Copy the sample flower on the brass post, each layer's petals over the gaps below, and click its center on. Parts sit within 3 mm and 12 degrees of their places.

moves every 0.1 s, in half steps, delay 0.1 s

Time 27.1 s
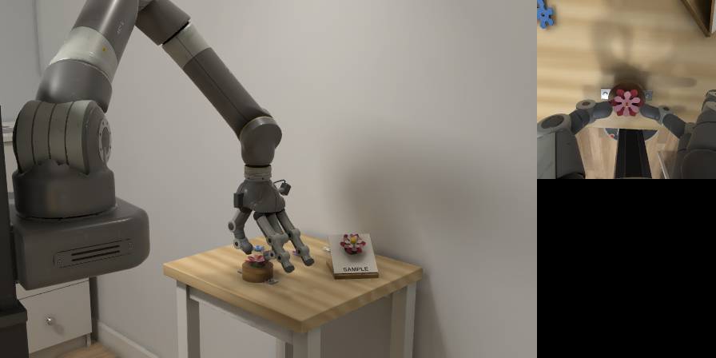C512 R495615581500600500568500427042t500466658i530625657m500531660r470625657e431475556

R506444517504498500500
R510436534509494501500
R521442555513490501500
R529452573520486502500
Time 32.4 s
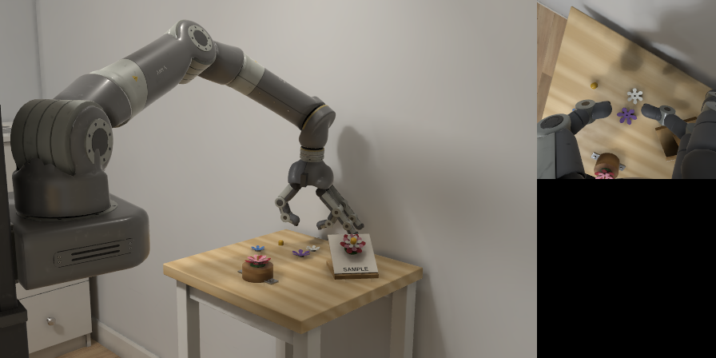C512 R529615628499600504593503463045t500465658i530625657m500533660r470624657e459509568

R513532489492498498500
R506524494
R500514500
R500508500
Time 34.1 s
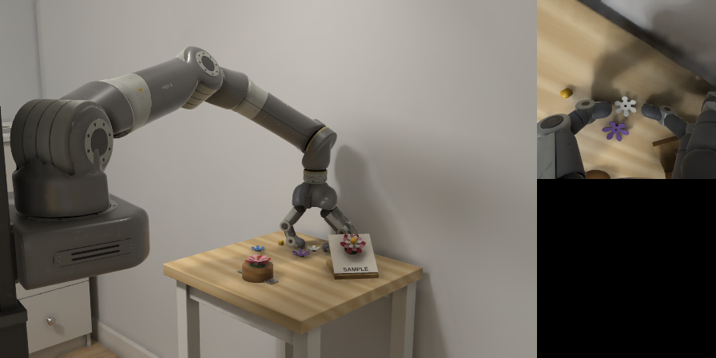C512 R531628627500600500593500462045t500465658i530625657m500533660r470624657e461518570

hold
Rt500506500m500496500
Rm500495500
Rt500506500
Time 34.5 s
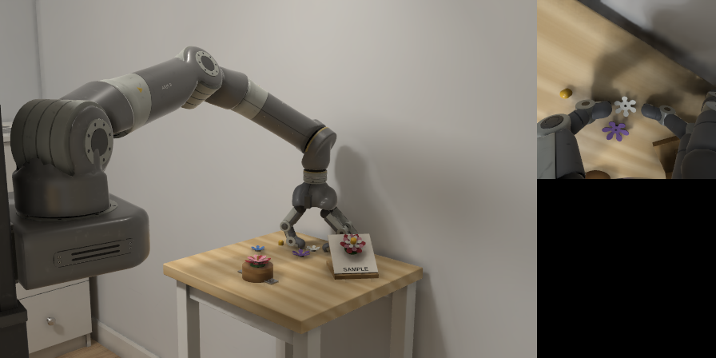C512 R531628627500600500593500463039t500469658i530625657m500531660r470624657e461518570

Rt500504500m500495500
Rt500503500m500495500
Rm500495500
Rt500503500m500495500
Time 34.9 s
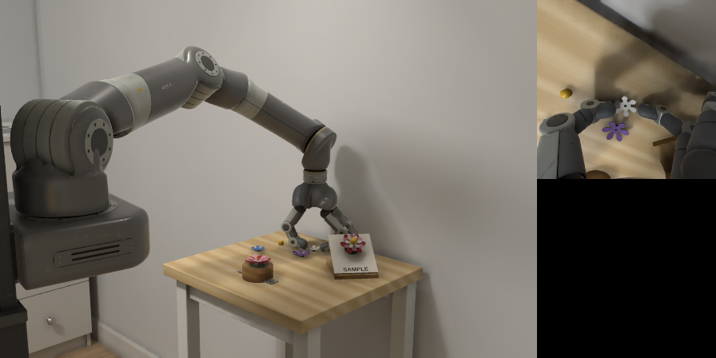C512 R531628627500600500593500463030t500472658i530625657m500526660r470624657e461518570

Rt500503500m500495501
Rt500503500m500495501
Rt500499500m500499500
R500500500t500501499i500498501m500497498r500497503
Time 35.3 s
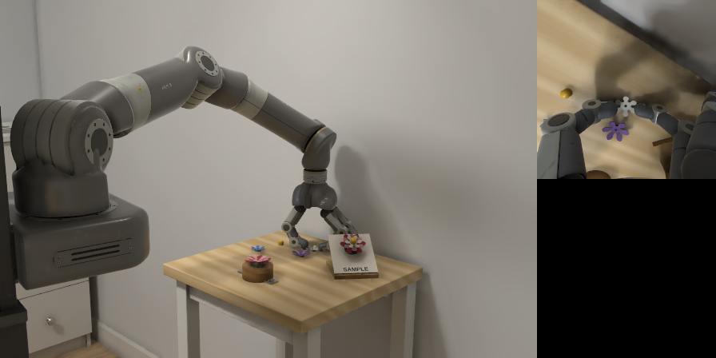C512 R531628627500600500593500463024t500474659i530625657m500521661r470624657e461518570

Rt500500499i500495504m500498498r500493506
Rt500502499i500494505m500497499r500493506
Ri500493506r500493506
Ri500492506r500494505
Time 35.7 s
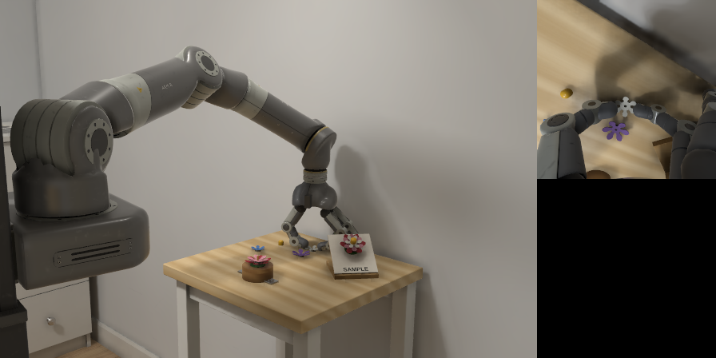C512 R531628627500600500593500463022t500474658i530620661m500520659r470619662e461518570

R500498500t500502500
R500494500i500496503m500498500r500499501
R500482500i500497502
R500468500
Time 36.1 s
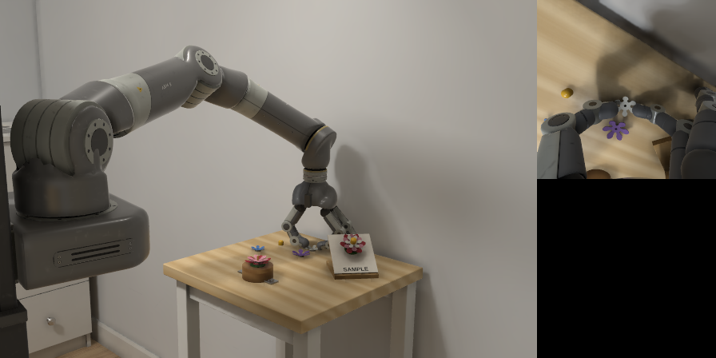C512 R531627627500600500593500463020t500475658i530613666m500519660r470615665e461517569

R499448497t500502499i500498501m500497499r500501499
R498430496
R495410492
R489400484
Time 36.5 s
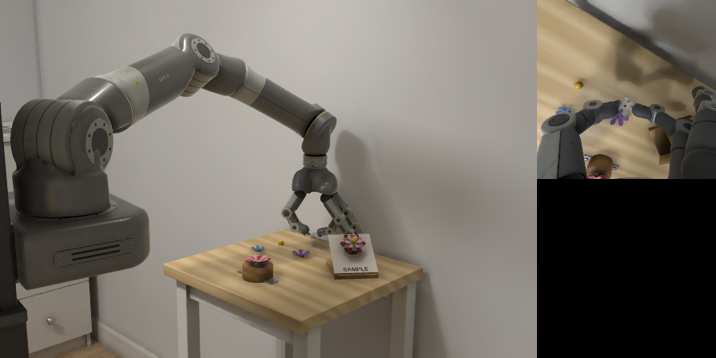C512 R530611626500600500593500463020t500476658i530610668m500519660r470613667e458507568

R480400474
R472406465497498501500
R462416451497496501500
R453430439499496502500
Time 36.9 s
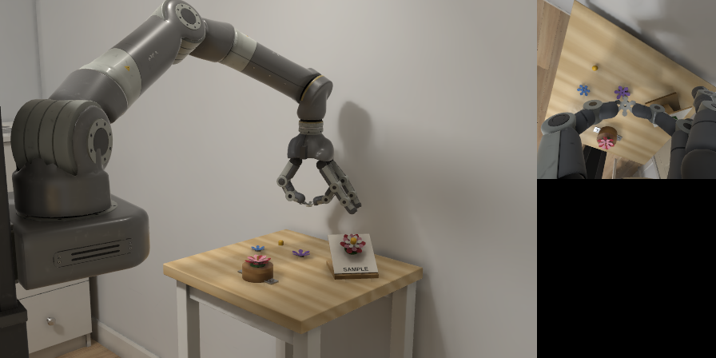C512 R525592620500600500593500463020t500476658i530610668m500519660r470613667e449489562

R447446429500496500500
R441462423497496501500t500503499i500499501m500497499
R437484418497496501500i500498501r500503498
R435504417497494501500e446446458
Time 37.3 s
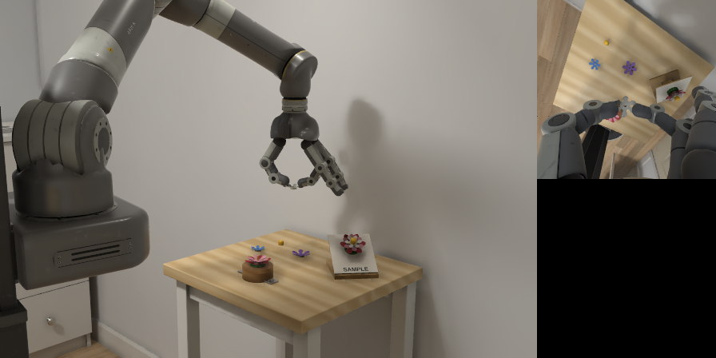C512 R513581604501600501594500466020t500476658i530610668m500519660r470613667e436471552

R439524419e453460465
R444544427499496502500e467472473
R454566437
R464582451497498501500i500501499r500501499
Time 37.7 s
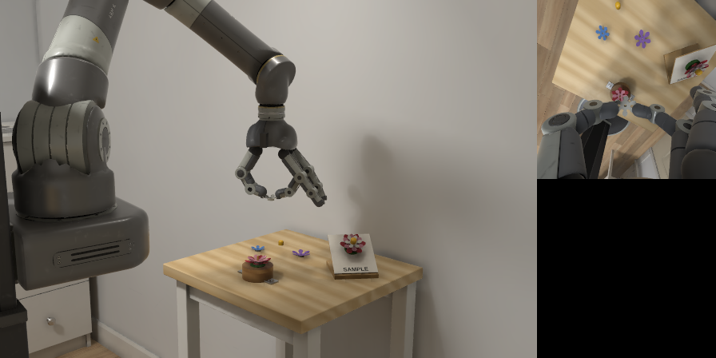C512 R500589587500600501595500470020t500476658i530608669m500519660r470616665e429464546

R478588471
R488584486
R495566492i500501500r500499501
R498546496r500497502
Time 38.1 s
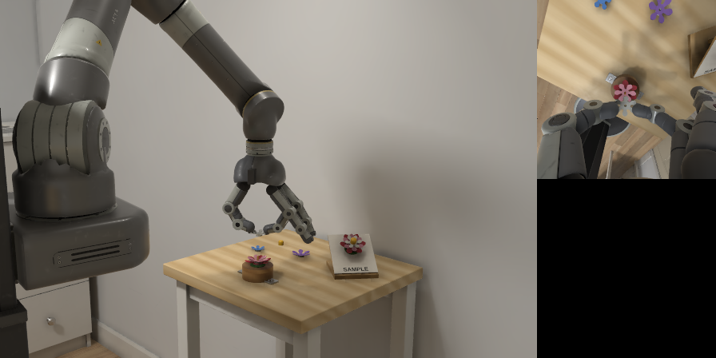C512 R496609581500600499596500470020t500476658i530609668m500519660r470616664e432470552

R500526500
R500514500i500499501r500499500
R500506500r500499501
Rr500497502
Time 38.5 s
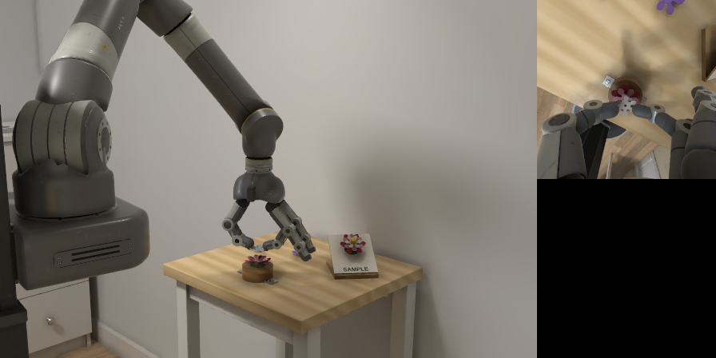C512 R495613581500600499595500470020t500476658i530610668m500519660r470613666e433472554

hold
Ri500501499r500500499
Rr500500499
hold
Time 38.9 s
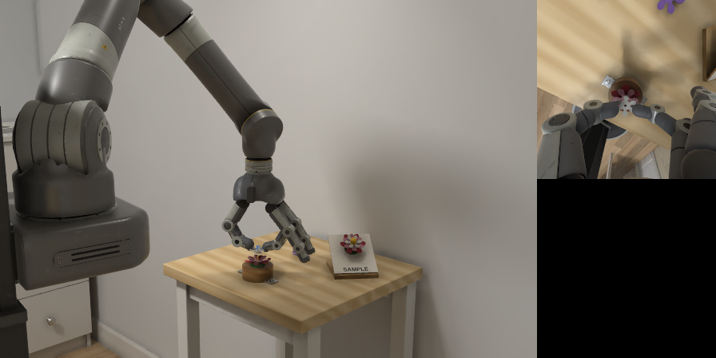C512 R495613581500600500595500470020t500476658i530609668m500519660r470611668e433472554

hold
R500504500
R500510500500498500500
R500510500
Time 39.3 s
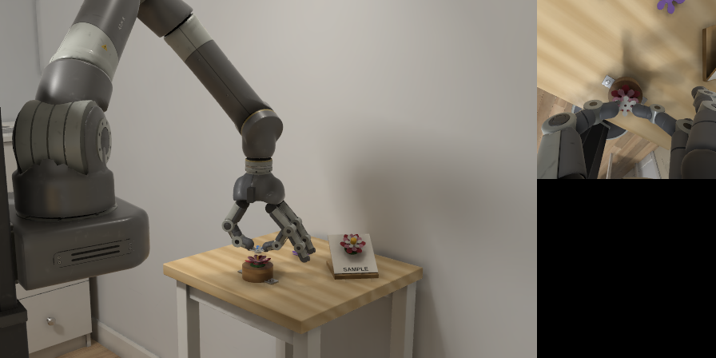C512 R495613581500600500596500471020t500476658i530610668m500519660r470611667e433473554

R501510498
R501510498
R500508500
hold
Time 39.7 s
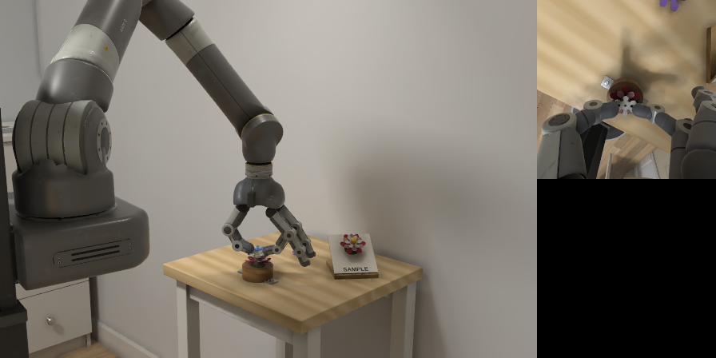C512 R496616581500600500596500471020t500476658i530610668m500519660r470611667e434474555

R498502499
hold
R500500500
Rr500500501
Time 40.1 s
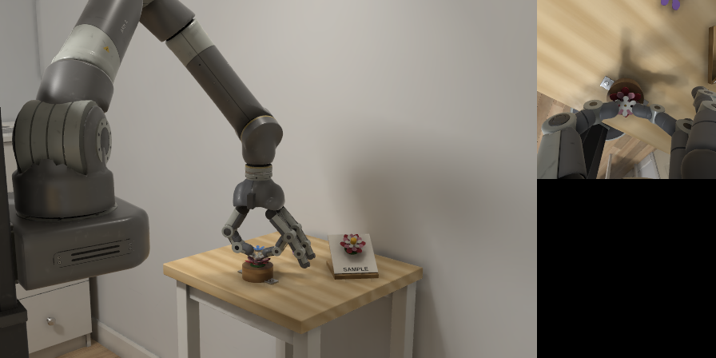C512 R495616581500600500596500471020t500476658i530610668m500519660r470611667e434474555

Rt500500499i500504498m500499499r500503498
R500498500t500497500i500510493m500505500r500509494
Rt500494500i500513490m500508500r500513490
Rm500509500
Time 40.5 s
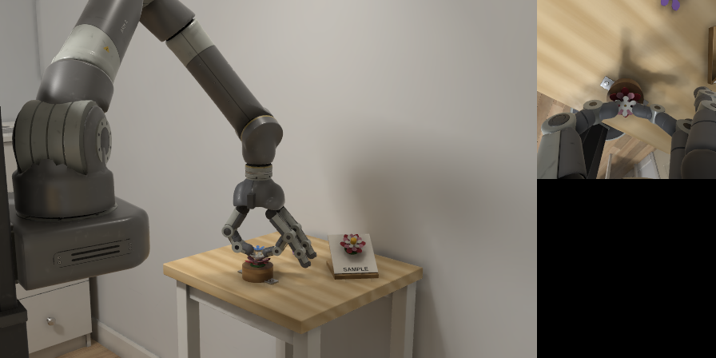C512 R495616581500600500596500471025t500474658i530618662m500522660r470619662e434474555

R497500501m500505500
hold
hold
Ri500501499
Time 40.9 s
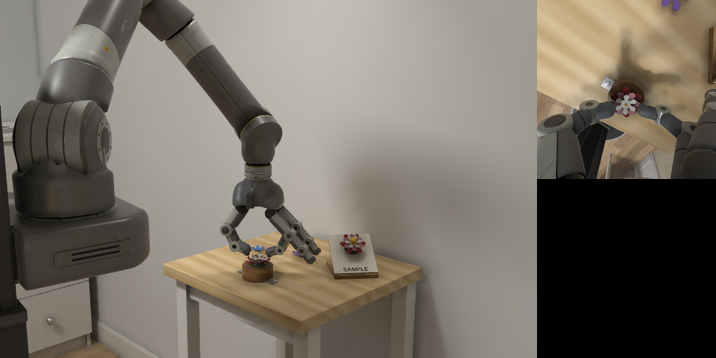C512 R495616581500600500596500471034t500470658i530624657m500527660r470624657e434474555

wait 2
R500482500503500499500
R501466503508500498500
R501464505516500496500
R503472511523500493500
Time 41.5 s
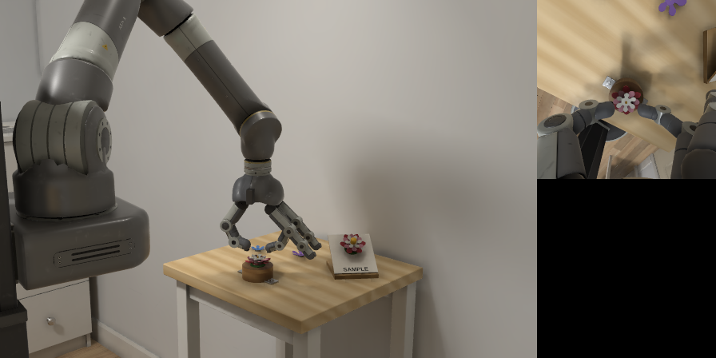C512 R495611582501600504596500471034t500470658i530625657m500527660r470624657e434468550

R504478516528502491500
R506480517531502491500
R506486513523502493500
R505492508514500497500
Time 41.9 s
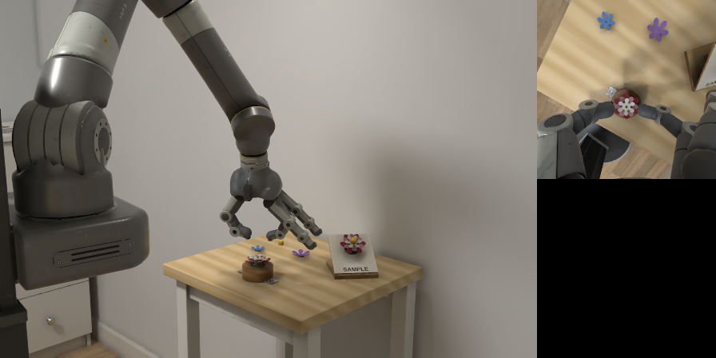C512 R496606586508597525595500470034t500470658i530625657m500527660r470624657e439461539

R500496507508500498500
R501496505508502498500
R501502503
R500508500504500500500e543494472
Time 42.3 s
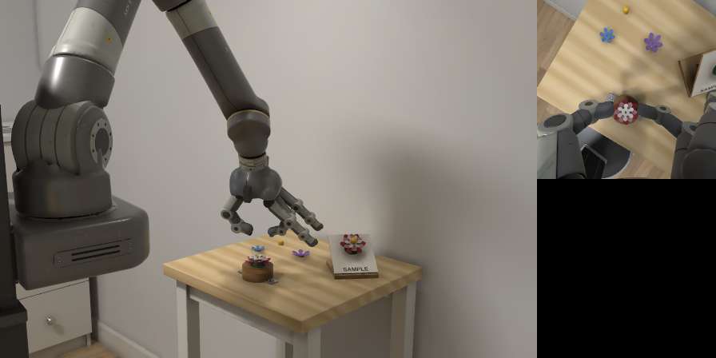C512 R497606587510595531595500470034t500470658i530625657m500527660r470624657e442459537

R498506503507500500500e564488452
R504492505508500498500e562486444
R504486509509500496500e555490444
R503494511509500496500e556498450
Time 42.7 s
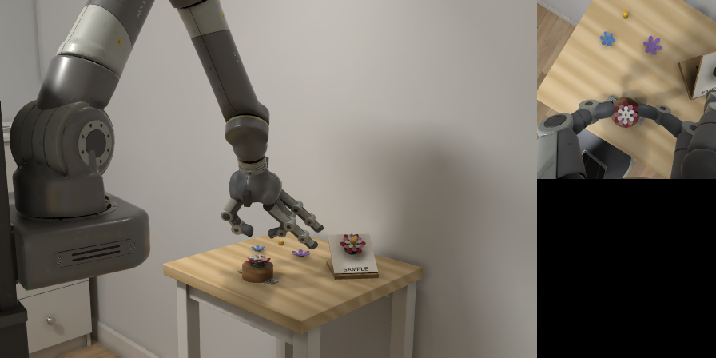C512 R497606588511593535595500470034t500470658i530625657m500527660r470624657e455457525

R500504507505500499500e563506454
R503498511508500498500e564508452
R507488516511500497500
R503490514511500497500
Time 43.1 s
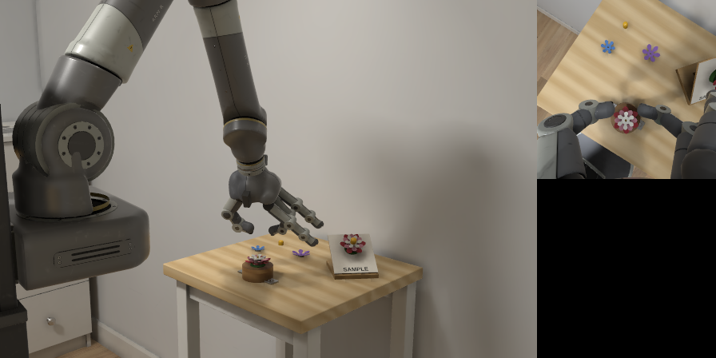C512 R498605591514590541595499470034t500470658i530625657m500527660r470624657e467458515

R503498511508500498500
R504498512508502498500
R505492519511502497500
R513488545515502498500e547528477
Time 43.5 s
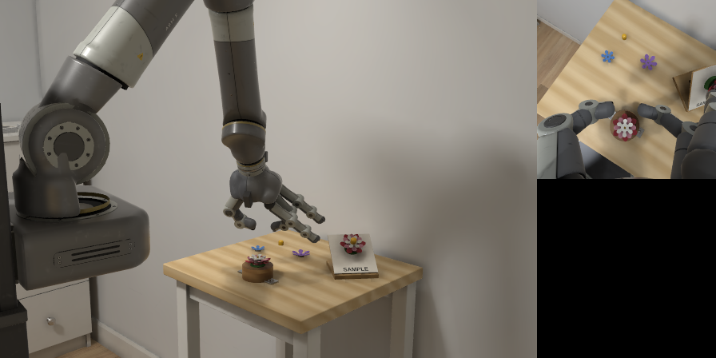C512 R499603595516587547595499469034t500470658i530625657m500527660r470624657e477462507

R521490573516502496500e539534509
R523498593512504496500e516530547
R522502595505504499500e488520574
R518504571497504501500e464508579
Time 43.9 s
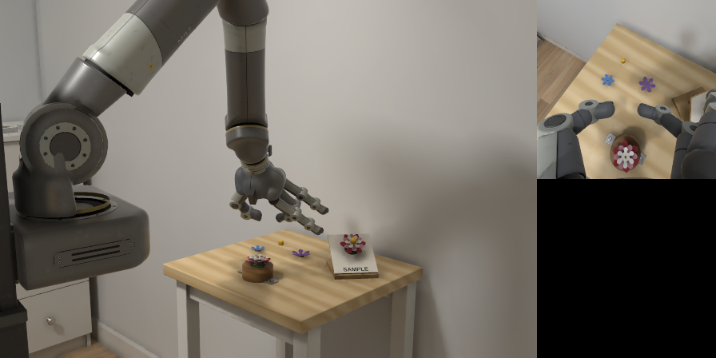C512 R503602611519582554594500467034t500470658i530625657m500527660r470624657e480468516

R511506544495502501500e451500571
R508504530495502501500
R509502528495502501500
R508502530493502503500
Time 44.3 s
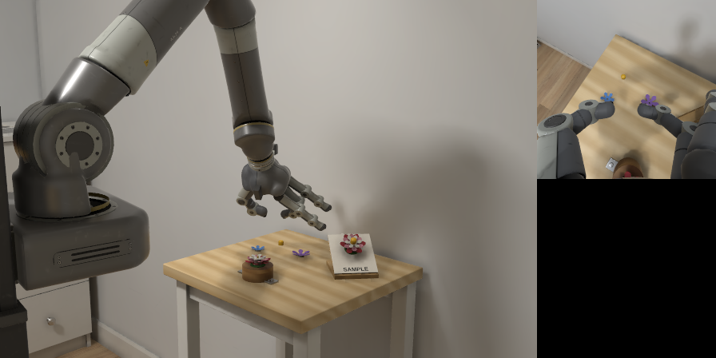C512 R506604621518584551594501465034t500470658i530625657m500527660r470624657e468468531

R508504530492502502500
R508506530489500503500
R507508527485500505500
R507508527484502504500
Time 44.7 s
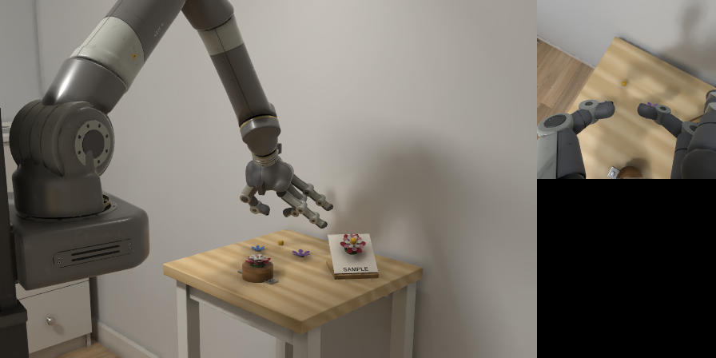C512 R508605627516588544594501465034t500470658i530625657m500527660r470624657e454472547

R507508527481502505500
R509514531476502509500
R512518535471502510500
R508524533468500511500
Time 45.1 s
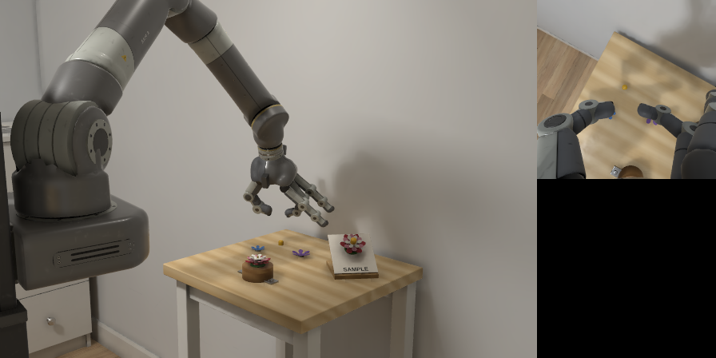C512 R509608634510595529593501463034t500470658i530625657m500527660r470624657e446484560

R507526527467500513500
R507530520469502512500
R507534516476500509500
R504534509485500505500
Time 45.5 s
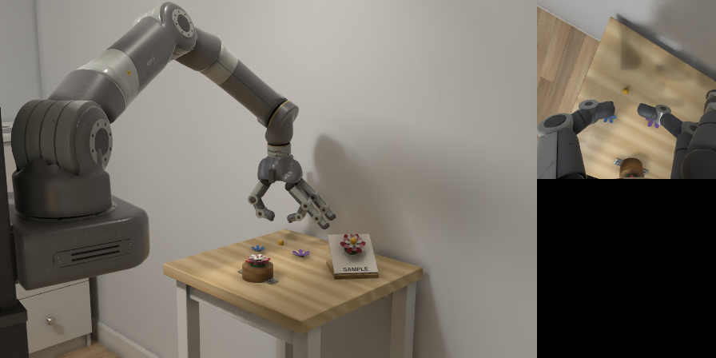C512 R511614639502600505593500463034t500470658i530625657m500527660r470624657e452504569

R501532505493500503500
R499522502
R500514500
hold
